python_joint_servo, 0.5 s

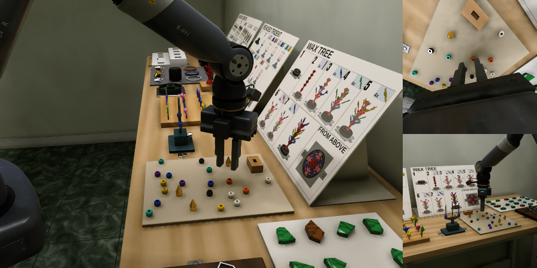R joints 19 48 79 0 54 -43, 534 -166 60, 0 0 -100, 39 -92 0, 24. Torso joints 546. Base. Camera 102 -608 420, 57 70 -43, 77 -63 -1
arm.servo_j([0.337, 0.836, 1.373, 0.001, 0.935, -0.744])
arm.gripper.move(0.024)
torso.move(0.546)
base.move(0.000, 0.000, 0.000)

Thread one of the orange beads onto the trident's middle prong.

arm.servo_j([0.352, 0.879, 1.372, -0.005, 0.891, -0.755])
